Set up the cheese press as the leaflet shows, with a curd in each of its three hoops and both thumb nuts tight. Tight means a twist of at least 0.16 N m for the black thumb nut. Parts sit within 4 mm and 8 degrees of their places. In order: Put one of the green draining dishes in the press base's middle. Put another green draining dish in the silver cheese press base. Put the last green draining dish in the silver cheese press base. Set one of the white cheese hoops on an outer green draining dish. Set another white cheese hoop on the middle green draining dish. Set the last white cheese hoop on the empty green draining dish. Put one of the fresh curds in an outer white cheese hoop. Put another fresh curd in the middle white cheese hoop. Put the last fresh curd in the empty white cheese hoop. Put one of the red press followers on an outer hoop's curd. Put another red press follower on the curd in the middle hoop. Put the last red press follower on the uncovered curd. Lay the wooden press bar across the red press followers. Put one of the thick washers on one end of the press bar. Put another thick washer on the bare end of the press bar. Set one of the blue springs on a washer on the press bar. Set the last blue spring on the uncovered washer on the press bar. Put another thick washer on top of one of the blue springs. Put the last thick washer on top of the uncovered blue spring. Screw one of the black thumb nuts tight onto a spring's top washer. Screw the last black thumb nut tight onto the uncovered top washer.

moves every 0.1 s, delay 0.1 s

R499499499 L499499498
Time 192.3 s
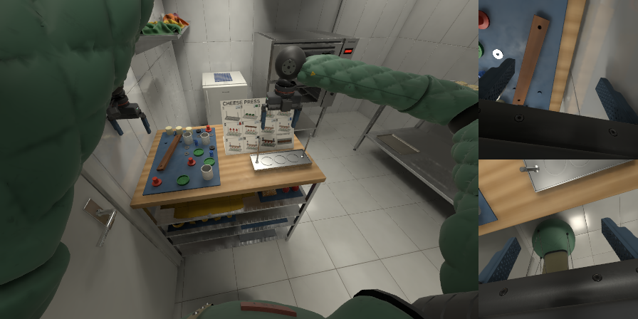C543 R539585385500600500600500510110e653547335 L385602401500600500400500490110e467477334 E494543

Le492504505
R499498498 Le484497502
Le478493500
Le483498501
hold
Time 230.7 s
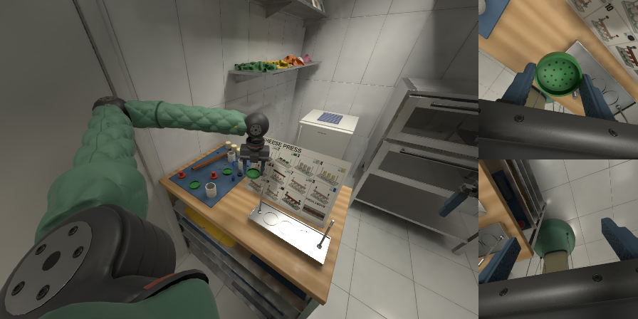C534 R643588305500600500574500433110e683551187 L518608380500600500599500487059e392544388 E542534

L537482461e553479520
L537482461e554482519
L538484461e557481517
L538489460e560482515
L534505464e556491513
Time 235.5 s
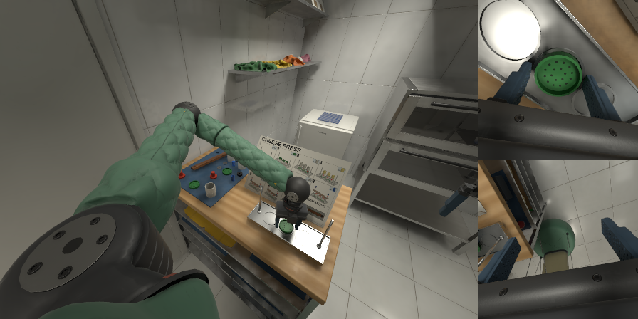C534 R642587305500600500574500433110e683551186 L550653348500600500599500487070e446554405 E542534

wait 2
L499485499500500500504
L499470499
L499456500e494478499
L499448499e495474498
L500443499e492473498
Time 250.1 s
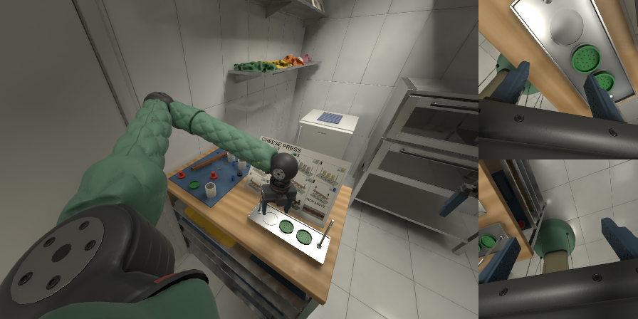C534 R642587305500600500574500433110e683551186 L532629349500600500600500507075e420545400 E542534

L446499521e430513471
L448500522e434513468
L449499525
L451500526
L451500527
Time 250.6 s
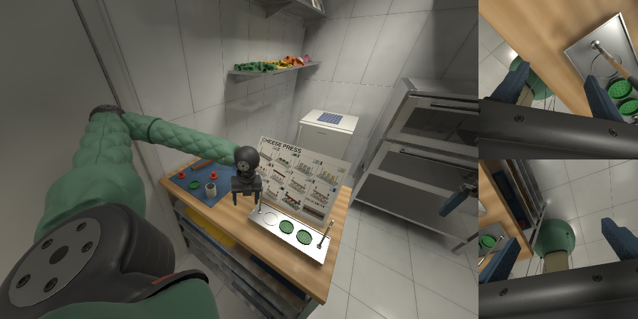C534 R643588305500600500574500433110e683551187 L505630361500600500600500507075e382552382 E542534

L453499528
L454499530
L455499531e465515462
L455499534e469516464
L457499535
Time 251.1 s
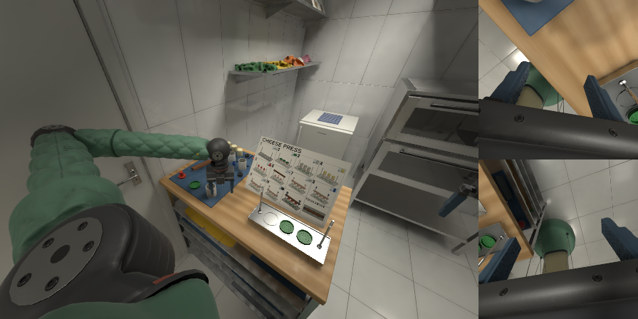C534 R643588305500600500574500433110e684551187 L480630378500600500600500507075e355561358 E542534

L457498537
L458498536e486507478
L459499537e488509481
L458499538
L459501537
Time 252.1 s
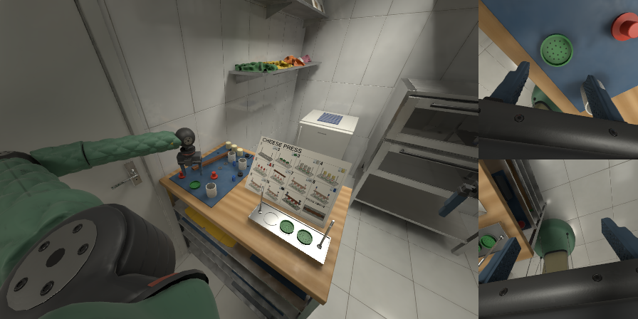C534 R644588305500600500574500433110e684551187 L439638414500600500600500507075e341568336 E542534

L501511499
hold
hold
hold
hold
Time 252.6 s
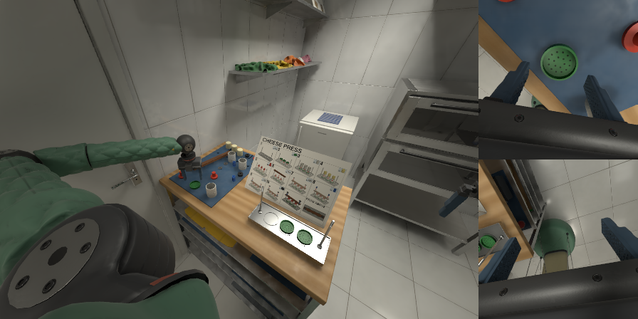C534 R643588305500600500574500433110e684551187 L438645415500600500600500507075e341568336 E542534

hold
L501498498
hold
L501498498
hold
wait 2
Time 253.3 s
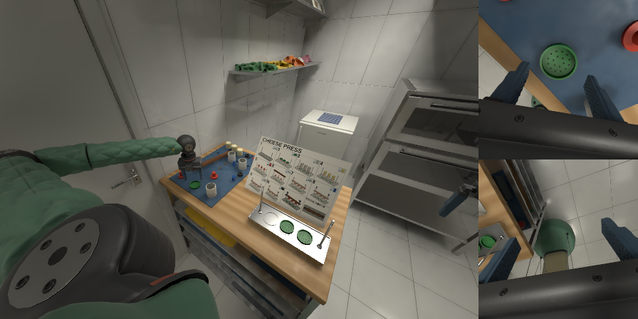C534 R643588305500600500574500433110e684551187 L439645415500600500600500507075e341568337 E542534

L500507499
L500515499
L501520498
L501520499
L500516499
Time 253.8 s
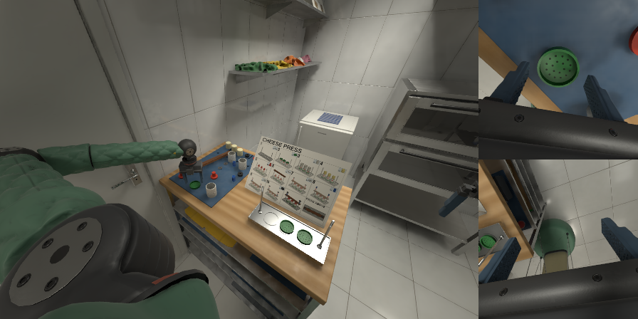C534 R643588305500600500574500433110e684551187 L439652415500600500600500507075e342567338 E542534

L499511498e504500507
L500504498e503503505
Le504502506
hold
L500498499500500500481
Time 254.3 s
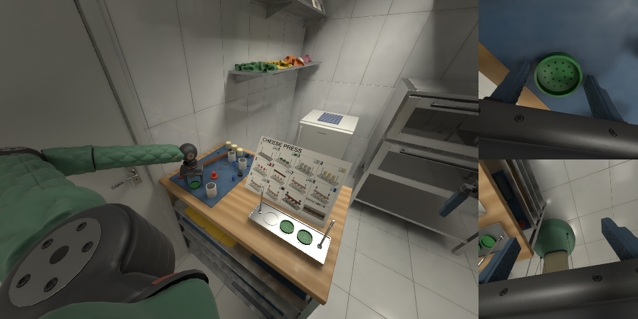C534 R643588305500600500574500433110e684551187 L439657415500600500600500507075e343568339 E542534

L500498499
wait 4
L500498499500500500496
hold
hold
L500498498
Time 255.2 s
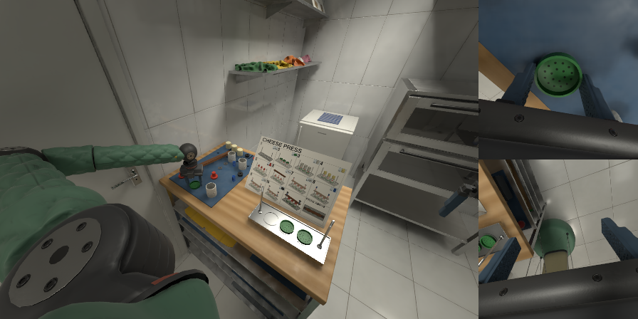C534 R643588305500600500574500433110e684551187 L439657415500600500600500507059e343568339 E542534

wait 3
L500486499
L501472498
L506458495
L512453492e502500504
L523455486e505499510
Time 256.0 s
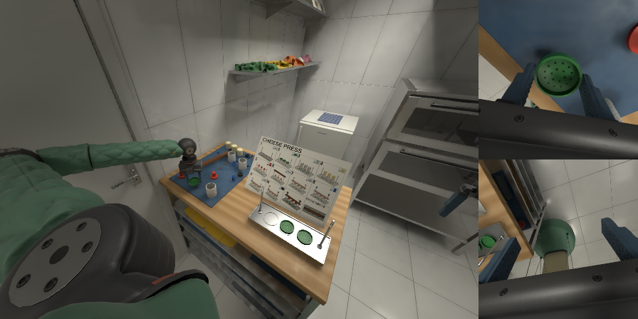C534 R643588305500600500574500433110e684551186 L440647414500600500600500507059e342567337 E542534

L533463481e509498517
L541472477e514493525
L543479475e518491529
L545481473e519490531
L545480473
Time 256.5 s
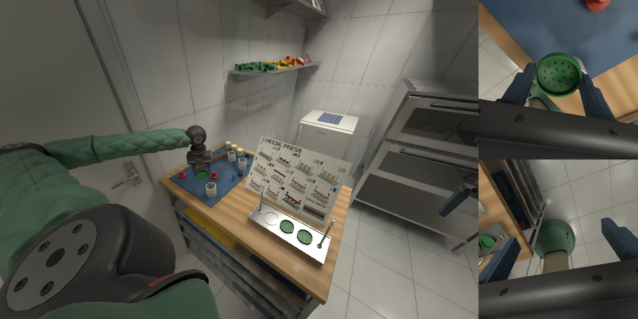C534 R644588305500600500574500433110e684551187 L457630405500600500600500507059e346566345 E542534

L545481473
L545481473
L545481473
L545481473
L544481474
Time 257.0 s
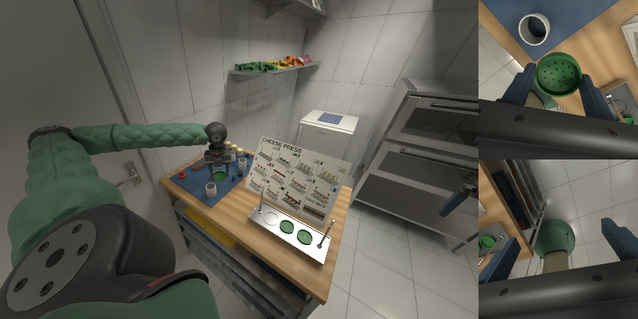C534 R643588305500600500574500433110e684551187 L481620391500600500600500507059e358559361 E542534

L545481472
L544481473e545480537
L545481473500500499500e548477536
L544481474e550477534
L545481473e554477533
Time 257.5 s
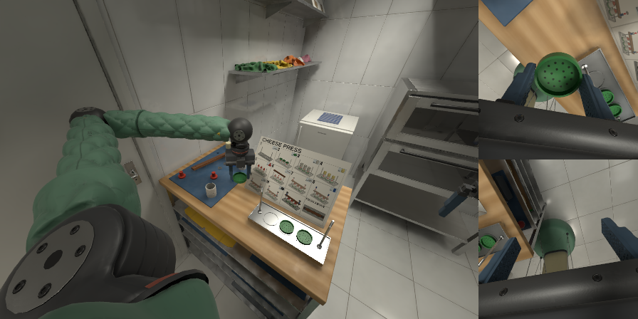C534 R643588305500600500574500433110e684551187 L504611378500600500600500507059e378550379 E542534

L545481473e556475530
L545484473
L544494474
L540509476
L529528481
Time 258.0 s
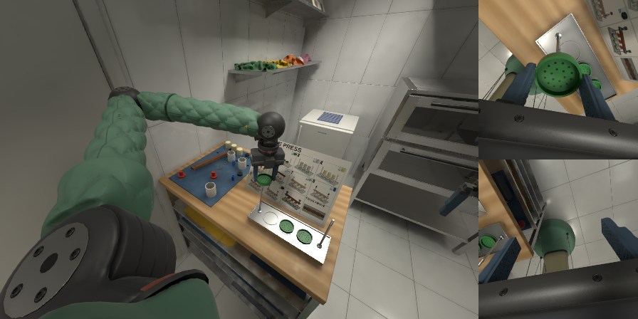C534 R643587305500600500574500433110e683551187 L527603365500600500600500507059e405538393 E542534

L516543489e532511513
L505551496e521516508
L500552498e514518507
L498551499e512521506
L499547499
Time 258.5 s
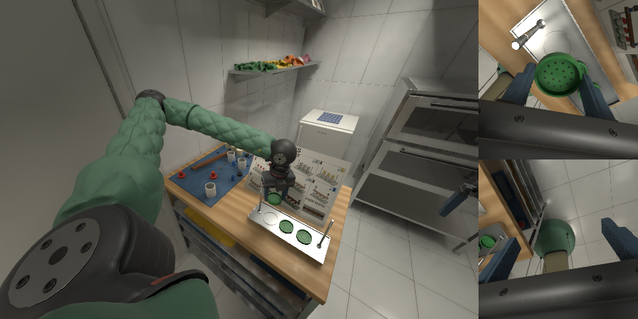C534 R642588305500600500574500433110e683551186 L536626359500600500600500507059e419543399 E542534

L499537499
L500524499
L500511499
hold
hold
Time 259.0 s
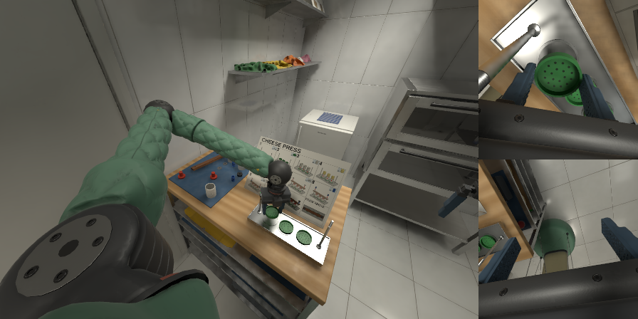C534 R642588305500600500574500433110e683551186 L536644359500600500600500507059e422552401 E542534

hold
hold
hold
hold
hold
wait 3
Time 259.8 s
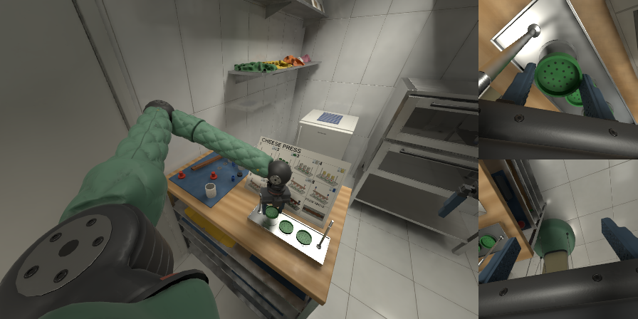C534 R642588305500600500574500433110e683551186 L536644359500600500600500507059e422552401 E542534

L499499499
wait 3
L499509499
L499518499
L499520499e510506503
L500515500e509503503
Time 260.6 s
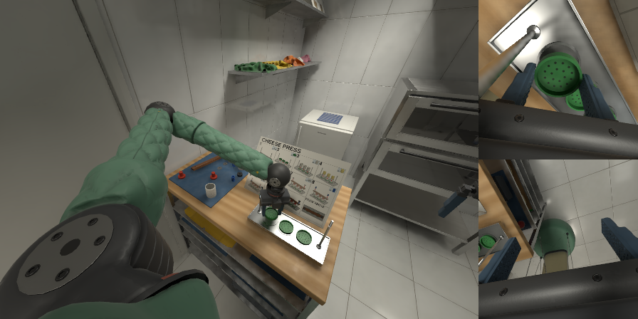C534 R642588305500600500574500433110e683551187 L535648359500600500600500507059e423554401 E542534

L500508500e507503502
L500505498e506505502
L500504498e505505502
L500503499e506502502
hold
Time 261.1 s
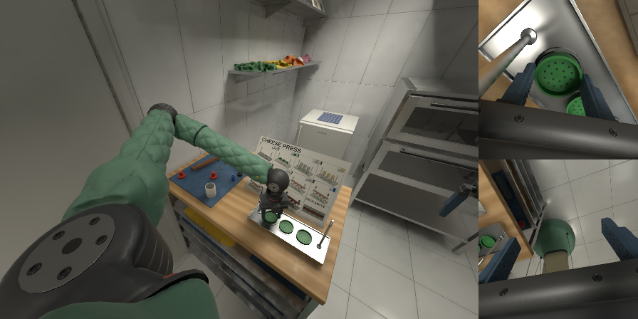C534 R642588305500600500574500433110e683551186 L536653360500600500600500507059e424555401 E542534

hold
hold
hold
L499499499500500500511
hold
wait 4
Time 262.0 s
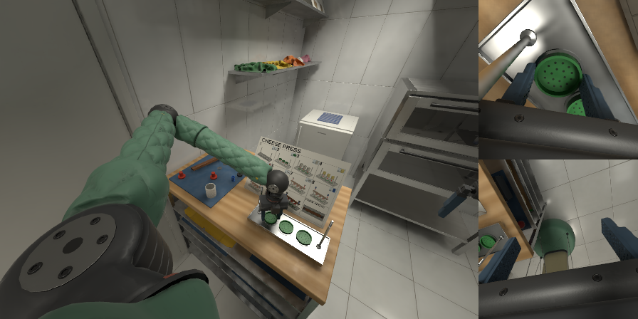C534 R642588305500600500574500433110e683551186 L535655360500600500600500507059e424556401 E542534

hold
hold
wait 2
L500485498500500500496
L500470498
L500456499
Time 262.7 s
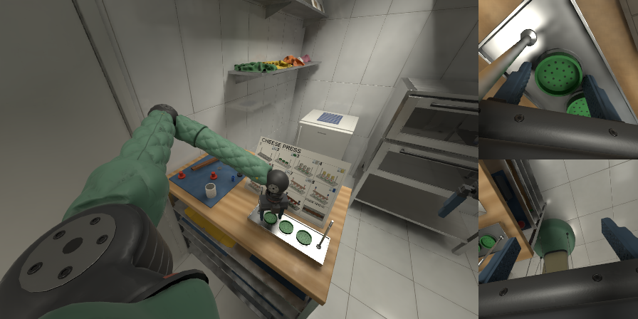C534 R642588305500600500574500433110e683551186 L535653359500600500600500507067e424555401 E542534

L499448500e495479497
L499443499e494475497
L500443499e495478497
L499444499e495481497
L497445501e493482496
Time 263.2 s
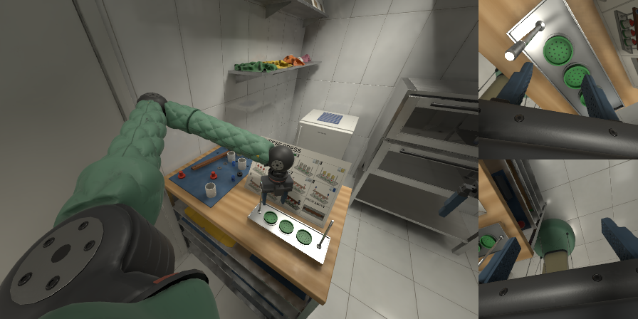C534 R642588305500600500574500433110e683551187 L535626360501600500600499507066e418544399 E542534

L487451506e483485492
L475458512
L463476518
L455495523
L451509525
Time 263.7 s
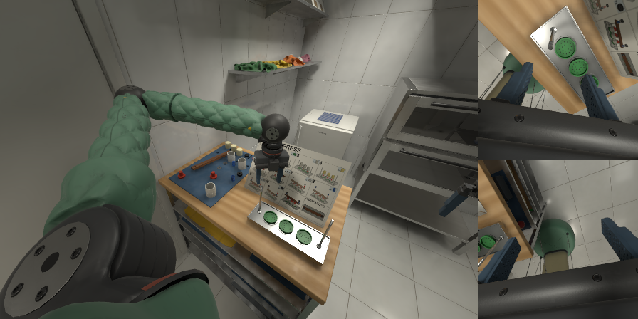C534 R642588305500600500574500433110e683551187 L526603365501600500600499507066e402539393 E542534

L452514525
L453515524
L454514523
L454514523
L454514523
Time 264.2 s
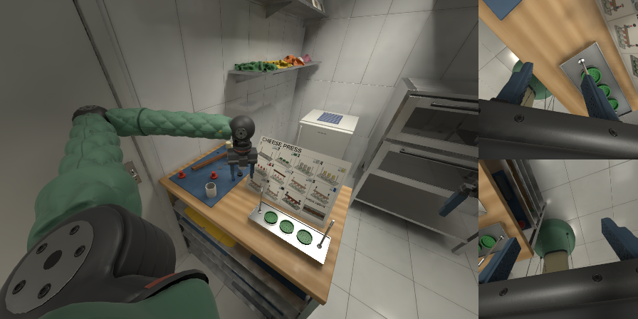C534 R643587305500600500574500433110e684551187 L502610378501600500600499507066e375552377 E542534

L452514524
L452515524
L453514524e473515469
L455515523e477516471
L462522519
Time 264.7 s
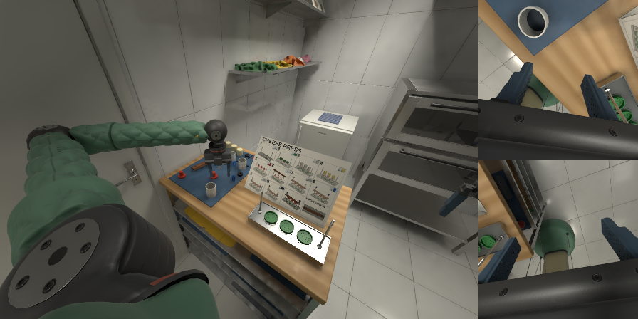C534 R643587305500600500574500433110e684551187 L477619392501600500600499507066e355560357 E542534

L470529515
L483529508
L494521503
L500511499
hold
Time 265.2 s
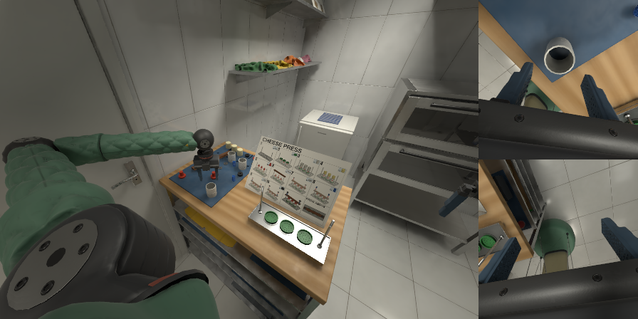C534 R643588305500600500574500433110e684551187 L464632399501600500600500507066e348565349 E542534

hold
hold
hold
hold
hold
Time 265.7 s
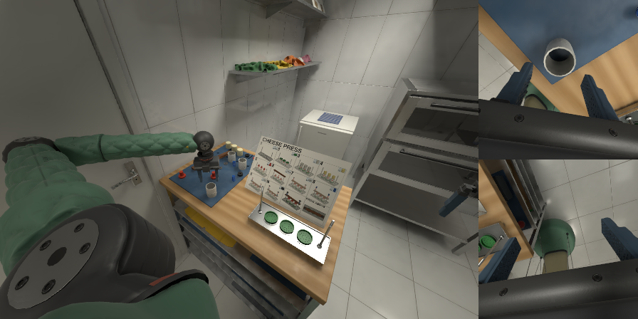C534 R643588305500600500574500433110e684551187 L464633399500600500600500507066e348564349 E542534

L501498499
hold
hold
L500498498
L500500498
L500508499
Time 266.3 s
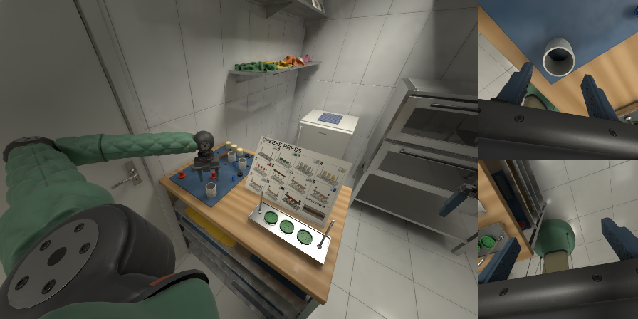C534 R643588305500600500574500433110e684551187 L464633399500600500600500507066e348564349 E542534

L500518499
L501525499
L501526499e509500511
L500521499
L500512499
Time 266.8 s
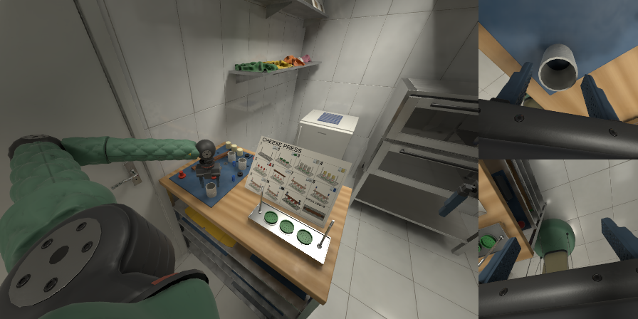C534 R643588305500600500574500433110e684551187 L465645399500600500600500507066e350564351 E542534

L499505498
hold
hold
L501498499500500500481
hold
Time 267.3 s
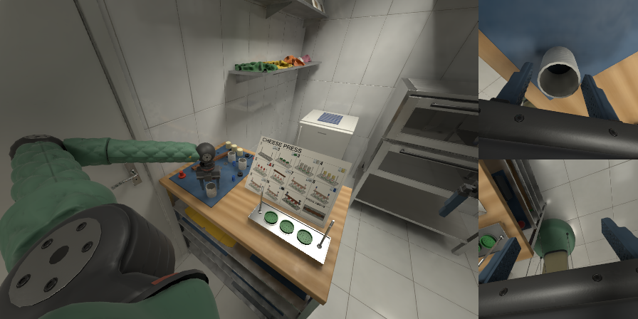C534 R643588305500600500574500433110e684551187 L464647399500600500600500507066e350564351 E542534

hold
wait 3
L500498498500500500495
hold
hold
L500485499
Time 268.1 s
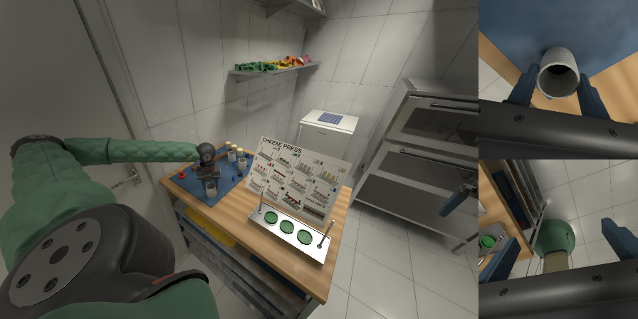C534 R643588305500600500574500433110e684551187 L465647399500600500600500507051e350564351 E542534

L501471498
L506459492
L513455484
L524464475
L533479466
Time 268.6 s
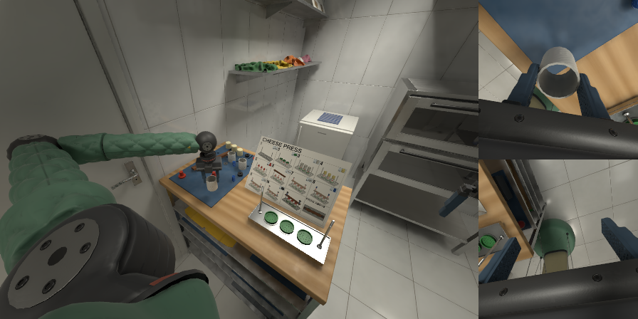C534 R643588305500600500574500433110e684551187 L468631395501600500600499507051e350564350 E542534

L539490461
L540497459500500500500
L539499460
L540499461
Re499501504 L541498463e547484543
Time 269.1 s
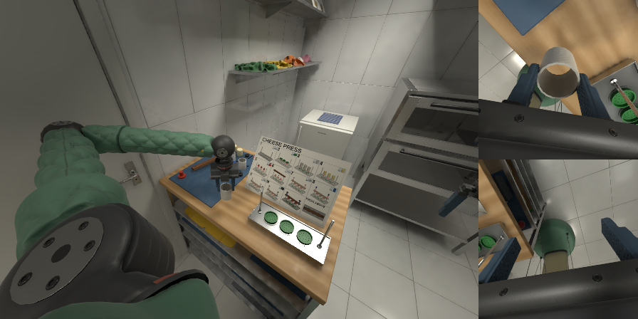C534 R643588305500600500574500433110e684551187 L488628375500600500600500507051e361558365 E542534

L544498463e556482545
L545498466e560481544
L545500468e564482542
L547499469e569482540
L548499471e574484536
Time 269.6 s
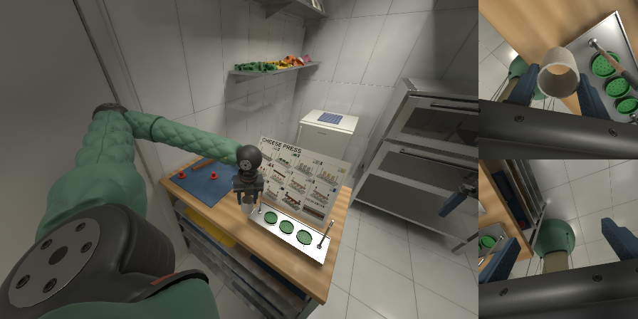C534 R643589305500600500574500433110e683552187 L511629358500600500600500508051e388551386 E542534

L549499474e574488531
L550498477e576488526
L552498479
L552499481
L552500482e572496512
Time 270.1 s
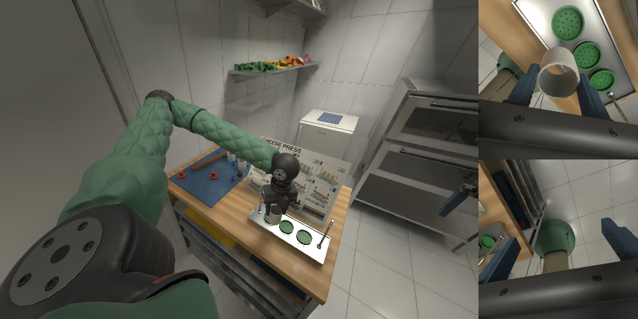C534 R642588305500600500574500433110e683551187 L538628346500600500600500507051e426543401 E542534

L552499482e570495508
L549500484e564499504
L545503485e559502501
L530509490
L511514496
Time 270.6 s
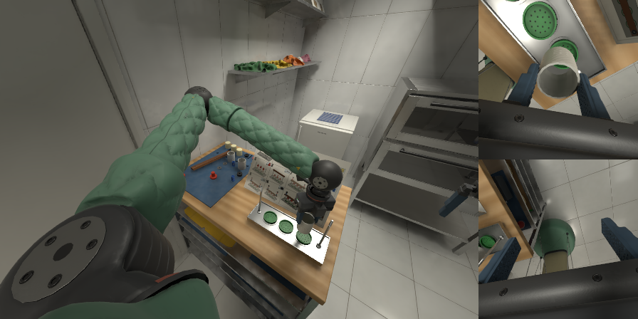C534 R642588305500600500574500433110e682551186 L563629337500600500600500507051e460540405 E542534

L501510499
hold
L498499500
hold
hold
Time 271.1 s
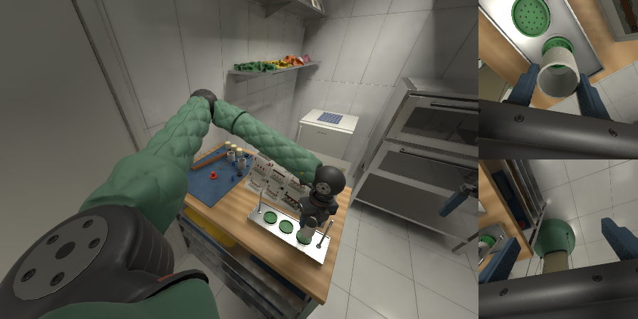C534 R642588305500600500574500433110e683551186 L565633337500600500600500507051e465543405 E542534

hold
L498499500
hold
hold
L498499500
